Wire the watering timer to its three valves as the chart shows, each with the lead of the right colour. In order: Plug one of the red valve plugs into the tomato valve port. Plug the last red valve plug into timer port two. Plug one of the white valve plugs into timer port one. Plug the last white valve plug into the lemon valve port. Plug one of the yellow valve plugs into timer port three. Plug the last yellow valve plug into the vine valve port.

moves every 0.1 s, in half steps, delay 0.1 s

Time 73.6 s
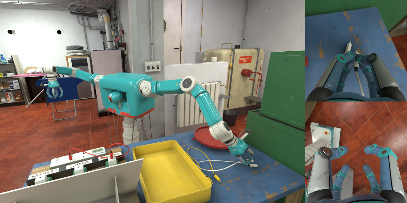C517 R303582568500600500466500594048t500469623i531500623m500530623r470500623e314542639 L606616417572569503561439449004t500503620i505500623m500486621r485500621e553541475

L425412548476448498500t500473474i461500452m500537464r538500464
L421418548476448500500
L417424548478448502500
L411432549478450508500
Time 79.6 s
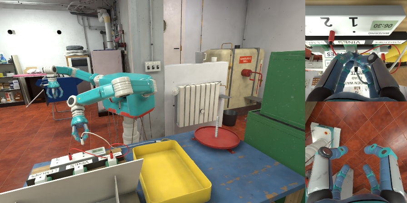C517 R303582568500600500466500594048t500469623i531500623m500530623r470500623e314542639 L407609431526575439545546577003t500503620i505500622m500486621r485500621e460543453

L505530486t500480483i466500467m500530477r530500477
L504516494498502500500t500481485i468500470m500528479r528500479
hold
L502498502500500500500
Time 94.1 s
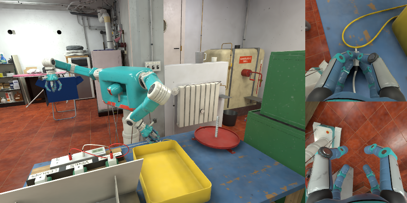C517 R303568568500600500466500594048t500469623i531500623m500530623r470500623e313533638 L504636480571570499548450428009t500506623i508500623m500484621r484500620e507549446

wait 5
Lt500492495i483499489m501509495r508499496
hold
hold
hold
hold
L492494499
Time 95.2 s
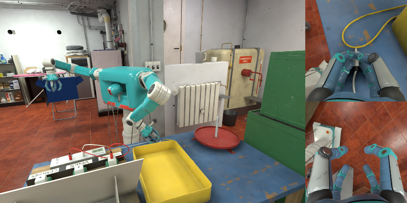C517 R303568568500600500466500594048t500469623i531500623m500530623r470500623e313533638 L504636480571570498548450428008t500506622i508500623m500484620r484500620e507549446

L478476496498498504500
L464450481487486509500t500490494m501510495r510499495
L457430465475470514500t500489494i483500490m501511495r511499495
L454418453467458518500t500489493i482500489m501512494r512499494
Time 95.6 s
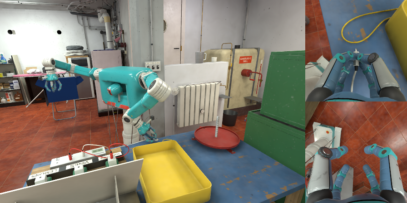C517 R303568568500600500466500594048t500469623i531500623m500530623r470500623e313533638 L496625474565576500563446444007t500505622i506500622m500485620r484500620e509541447

L456414445465452521500t500488492i481500487m501513493r513499493
L456412441466448523500t500487492i480500486m501514492r514499492
L455414439466444523500i479500485m501515492r516499492
L455414439469442520500t500486491i478500484m501516491r516499491
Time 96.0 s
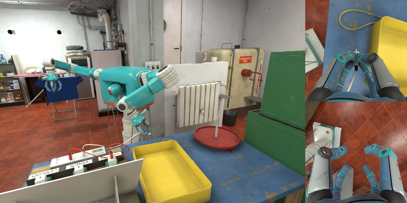C517 R303568568500600500466500594048t500469623i531500623m500530623r470500623e313533638 L487608463552585502584449483007t500505622i505500622m500485620r484500620e521527452

L455414439471440520500t500485490i477500483m501517490r517499490
L457416439473438520500t500485489i476500481m501518489r518499489e520464521
L460418441475438520500t500484489i475500481m501519489r519499489e513468517
L462424445479442520500t500483488i474500479m501520488r520499488
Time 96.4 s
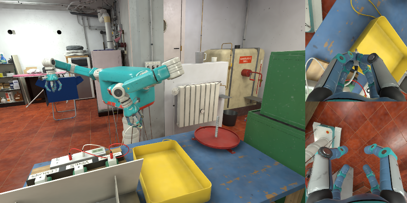C517 R303568568500600500466500594048t500469623i531500623m500530623r470500623e313533638 L477590449537593505587464533006t500505622i505500622m500485620r485500620e526519457

L466432450485448517500i473500478m501521487r521500487
L475450462491462511500t500482487i472500477m500522486r522500486
L482466475492476507500t500482486i471500476m500523485r523500485
L491482489496488504500t500481486i470500475m500524484r524500484
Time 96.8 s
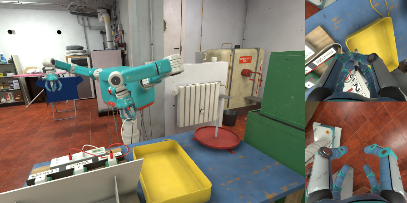C517 R303568568500600500466500594048t500469623i531500623m500530623r470500623e313533638 L471579440526596507575476561005t500504621i505500622m500486620r485500620e525516458

L498492498498496502500t500480485i469500473m500525483r525500483
L502498502t500480484i469500472m500526482r526500482
Lt500479484i468500471m500526481r527500481
Lt500479483i467500470m500527480
hold
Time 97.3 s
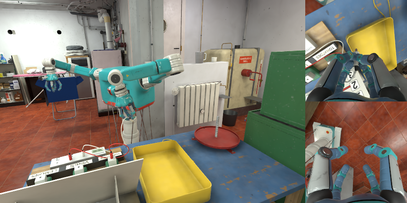C517 R303568568500600500466500594048t500469623i531500623m500530623r470500623e313533638 L470578440525597506574477563004t500503621i505500622m500486620r485500620e526516458

hold
L502498502t500480484
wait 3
B500500496
B500500485
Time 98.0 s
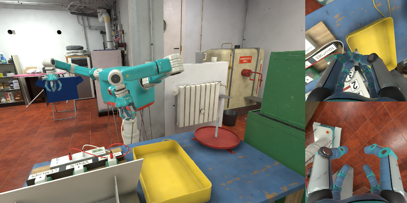C517 R303568568500600500466500594048t500469623i531500623m500530623r470500623e313533638 L470578440525597506575477563004t500503621i505500622m500486620r485500620e526516458

B500500469
L498498502 B500499454
R500498504 B500498443
B500497436
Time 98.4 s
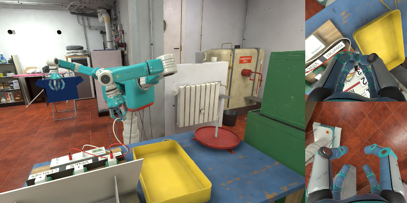C517 R305568589500600500481500598048t500469623i531500623m500530623r470500623e323533653 L451578437526597503583477551004t500503621i505500622m500486620r485500620e511516448

R500498502 B500495431
L500496502 B500493433
B500491438
B500489447
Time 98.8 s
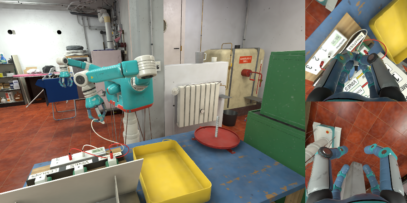C517 R310568612500600500498500600048t500469623i531500623m500530623r470500623e342533675 L427578437526597498591477536004t500503621i505500622m500486620r485500620e485516436

B500487460
B499485477
R500498498 L502498500 B497484494
R502498496 L506498500
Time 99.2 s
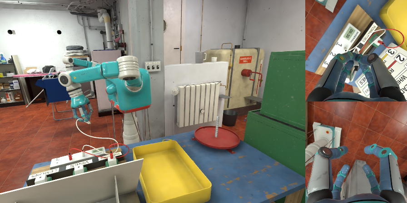C517 R313568622500600500506500600048t500469623i531500623m500530623r470500623e350533682 L415578438526597496593477528004t500503621i505500622m500486620r485500620e473516432

R504496500
L502498500
hold
hold
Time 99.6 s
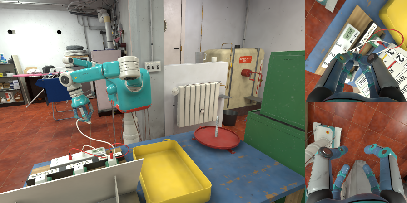C517 R313568622500600500506500600048t500469623i531500623m500530623r470500623e350533682 L416578438525597496593477528004t500503621i505500622m500486620r485500620e474516432

hold
L490488497 B500500500
L473480490498498500500
L452470479496496500500
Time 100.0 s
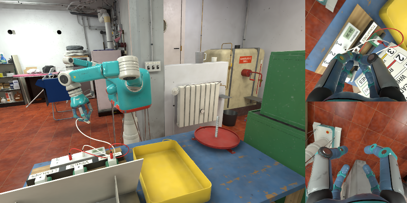C517 R313569621500600500506500600048t500469623i531500623m500530623r470500623e350533682 L411576436526597495593477529004t500503621i505500622m500486620r485500620e471516432

L442458472492490501500
L427452461486480503500
L414456448478470504500
L415468438468460506500t500479482i466500467m500529478r529500478e420486524
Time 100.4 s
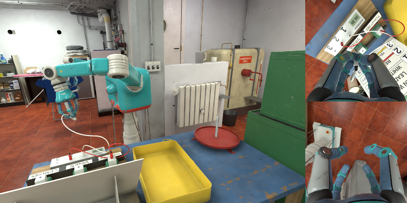C517 R314568622500600500506500600048t500469623i531500623m500530623r470500623e350533682 L397567427525596490588482544004t500503621i505500622m500486620r485500620e456514435

L425482435461454511500t500476479i463500462m500532474r532500474
L437500430457452515500t500474476i461500456m500535469r535500469
L446522426455454515500t500473474i460500453m500536466r536500467
L458546423455460517500
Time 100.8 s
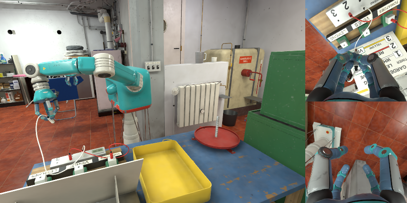C517 R314568622500600500506500600048t500469623i531500623m500530623r470500623e350533682 L382569409524591466564511576004t500503620i505500622m500486620r485500620e441515439

L470566424457466517500
L483584431463474515500
L492596440471484512500e480548495
L500598450479490510500e484546495
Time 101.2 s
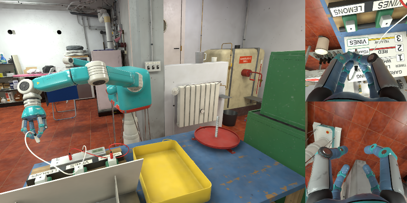C517 R314568622500600500506500600048t500469623i531500623m500530623r470500623e350533682 L378585396523584450549534580004t500503620i505500622m500486620r485500620e434524439

L505590462484494507500
L506572475
L507554483496500502500t500475477i462500457m500534470r534500470
L505540488t500479483i466500467m500529478r529500478
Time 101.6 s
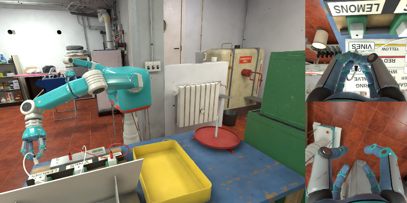C517 R314568622500600500506500600048t500469623i531500623m500530623r470500623e350533682 L379603389522580444546542579004t500503620i505500622m500486620r485500620e432533438

L505530492t500481485i468500471m500527481r527500481
L504516496
Li467500470m500527480
hold
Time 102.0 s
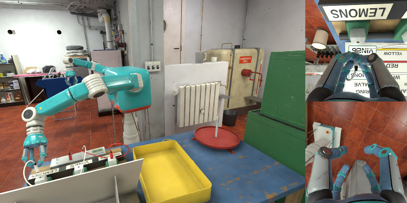C517 R314568622500600500506500600048t500469623i531500623m500530623r470500623e350533682 L379606388522580444546542578004t500503620i505500622m500486620r485500620e432536438

hold
hold
hold
hold
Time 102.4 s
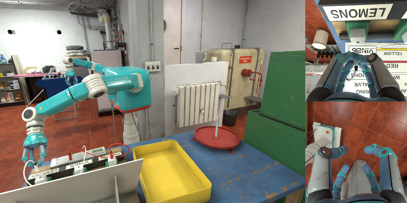C517 R314568622500600500506500600048t500469623i531500623m500530623r470500623e350533682 L379606388522580444546542578004t500503620i505500622m500486620r485500620e432536438

L500494502
hold
hold
hold
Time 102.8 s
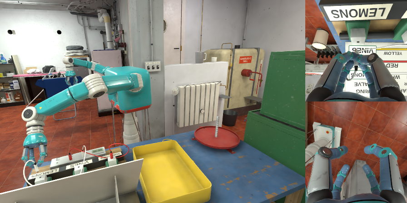C517 R314568622500600500506500600048t500469623i531500623m500530623r470500623e350533682 L379606388522580444546542578004t500503620i505500622m500486620r485500620e432536438

L508508497502500500500
L512520495
L512520497502500502500
L506514500
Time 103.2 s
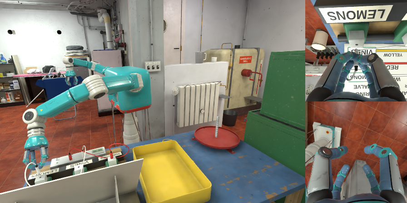C517 R314568622500600500506500600048t500469623i531500623m500530623r470500623e350533682 L380609387521581446546541579004t500503620i505500622m500486620r485500620e433538437

L502510500
L502510500
L502510500
L502514502502500500500
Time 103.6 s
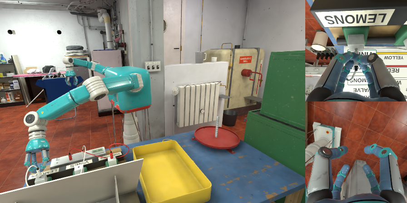C517 R314568622500600500506500600048t500469623i531500623m500530623r470500623e350533682 L380611387521581445546541579004t500503620i505500622m500486620r485500620e432539437

L502518500504500500500t500478482i464500465m500530476r530500476
L502522500504500502500t500475478i462500459m500533471r533500471
L502524500506500502500t500473475i460500453m500536466r536500467
L502526500
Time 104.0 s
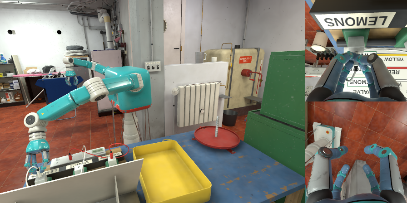C517 R314568622500600500506500600048t500469623i531500623m500530623r470500623e350533682 L381614387521582447545540580003t500503620i505500622m500486620r485500620e432541437

L502520500
Lm500536467r535500468
L502512500502500500500
L502506502500500498500
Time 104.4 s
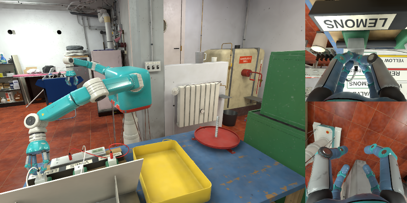C517 R314568622500600500506500600048t500469623i531500623m500530623r470500623e350533682 L381614387521582447545540580003t500503620i505500622m500486620r485500620e432541437

L502504502
Le498498502
hold
hold
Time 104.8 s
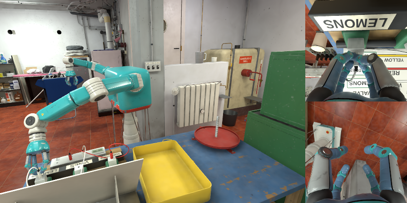C517 R314568622500600500506500600048t500469623i531500623m500530623r470500623e350533682 L381614387521582447545540580003t500503620i505500622m500486620r485500620e432540437

L502498500
L502494500
L502492500
Lt500477480i464500462m500531474r531500475
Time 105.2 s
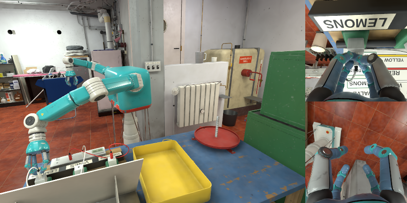C517 R314568622500600500506500600048t500469623i531500623m500530623r470500623e350533682 L381613387521582447545539580003t500502620i505500622m500486620r485500620e432540437

Lt500478482i465500465m500530476r530500477
Lt500476478i462500459m500533471r533500472
Lt500480483i467500469m500528478r528500479
L502496502t500492495i487500492m500511494r511500494
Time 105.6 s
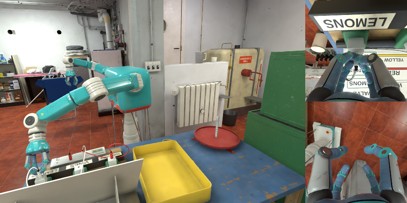C517 R314568622500600500506500600048t500469623i531500623m500530623r470500623e350533682 L381613387521582447545540580004t500503620i506500622m500485620r485500620e432540437

L504498500t500501500i501500500m500499500r499500500
Lt500502500i502500500m500498500r498500500
Lt500503500i502500499m500497500r497500500
L504498500t500503500i502500499m500497500r497500500
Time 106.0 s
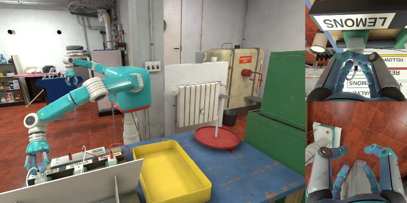C517 R314568622500600500506500600048t500469623i531500623m500530623r470500623e350533682 L381613387521582447545540580010t500506621i509500623m500482620r482500620e432540437

L502494502t500515502i514500500m500487502r487500502
L500492504t500515502m500484502r485500502
L500492504t500513501m500488502r490500502
Li506500500m500497501r498500501
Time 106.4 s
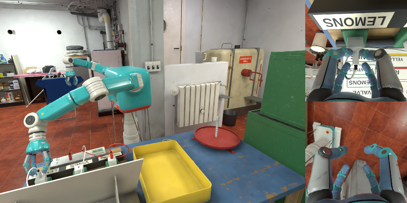C517 R314568622500600500506500600048t500469623i531500623m500530623r470500623e350533682 L381612387521582447545540580039t500522623i522500623m500468623r470500622e432540437

Lm500504501r504500501
Lm500507500r506500500
Lt500501501m500506500r505500500
L500494502t500507501i507500500m500498500r497500500
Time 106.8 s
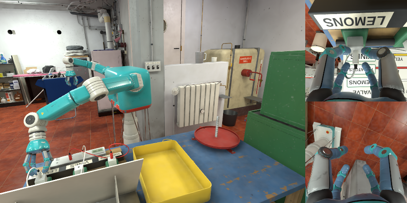C517 R314568622500600500506500600048t500469623i531500623m500530623r470500623e350533682 L381612387521582447545540580036t500523623i523500623m500474623r474500623e432539437

L497482510
L494464523t500506500
L489442537
L483422547e501450508
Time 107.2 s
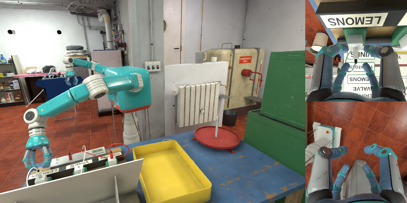C517 R314568622500600500506500600048t500469623i531500623m500530623r470500623e350533682 L379605392521582447545540580046t500530623i530500623m500470623r470500623e433535437

L480408558502500498500m500499500e495444514
L488402559506506496500e505442512
L527408540517524487500
L569418517528542476500
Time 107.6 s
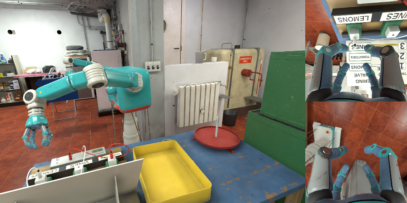C517 R313569622500600500506500600048t500469623i531500623m500530623r470500623e350533682 L380584404521585452558529576048t500531623i530500623m500470623r470500623e437522438

L592430501536554471500
L594440497538556473500
L588450496536554477500
L580460494533550482500
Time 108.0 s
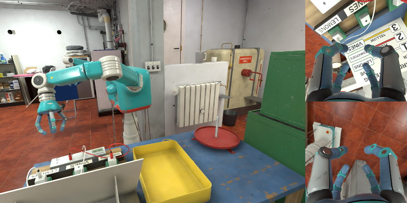C517 R314568622500600500506500600048t500469623i531500623m500530623r470500623e350533682 L400572404520592468587498549048t500531623i530500623m500469623r470500623e458515434

L562476495523538486500
L540490497515524491500
L518496499508512495500
hold
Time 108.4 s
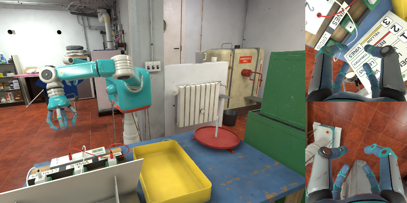C517 R314568622500600500506500600048t500469623i531500623m500530623r470500623e350533682 L407570403521594473593489534048t500531623i530500623m500469623r470500623e467515433

hold
B500500501
B500500509
B500500523
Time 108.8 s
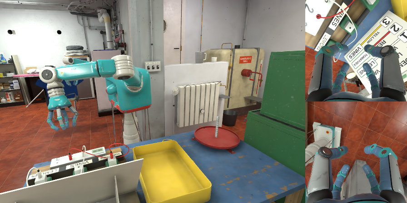C517 R313568621500600500506500600048t500469623i531500623m500530623r470500623e349533681 L408570403521594474593489535048t500531623i530500623m500469623r470500623e467515433

R502498498 L504498500 B500500540
L506498500 B500501553
L504500500 B500503562
Le500494502 B500504568
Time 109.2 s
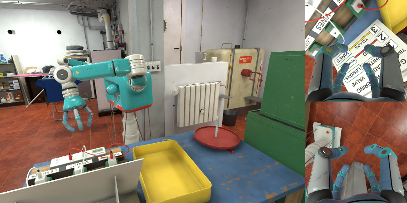C517 R306568598500600500489500599048t500469623i531500623m500530623r470500623e334534667 L437571400525594478586489550048t500531623i530500623m500469623r470500623e487515439

R500496500 B500506568
L502496500 B501509562
B501511554
L500498500 B500512541
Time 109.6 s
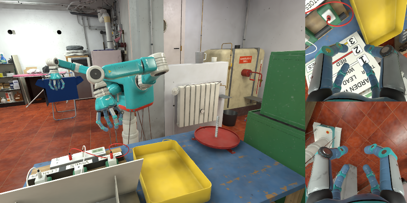C517 R302568576500600500473500596048t500469623i531500623m500530623r470500623e316534645 L464570402529594482576489564048t500531623i530500623m500469623r470500623e510515450

R502498504 L498496502 B501514527
B502515516
R500498502 L498498498
hold
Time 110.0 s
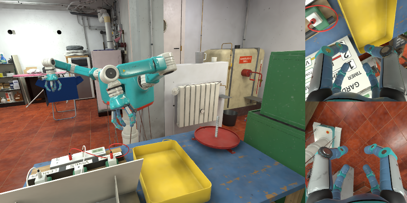C517 R302568569500600500468500595048t500469623i531500623m500530623r470500623e313533639 L472570403529594483573489567048t500531623i530500623m500469623r470500623e515515454

hold
hold
L502498502
hold
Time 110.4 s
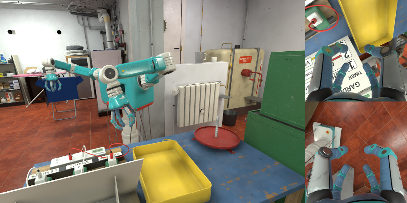C517 R302568570500600500468500595048t500469623i531500623m500530623r470500623e313533639 L472570403530594483573489567048t500531623i530500623m500469623r470500623e515515454

hold
hold
L512502505502510498500 B500500500
L529506510502522496500
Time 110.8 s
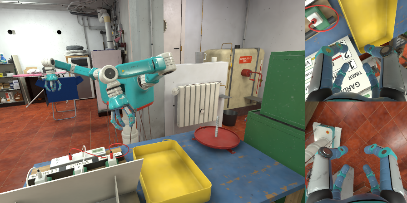C517 R302569570500600500468500595048t500469623i531500623m500530623r470500623e313533639 L474571404530594483576487563048t500531623i530500623m500469623r470500623e516515454

L551510518503538492500
L564516521505552488500
L576524525507562483500
L586526528509568479500
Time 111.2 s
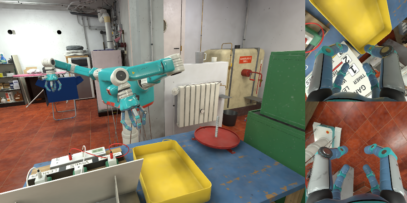C517 R302569570500600500468500595048t500469623i531500623m500530623r470500623e313533639 L486575408531592475592478533048t500531623i530500623m500469623r470500623e530517460

L588526530508570477500
L588528530508570475500
L586530530510570473500
L586530528510568471500
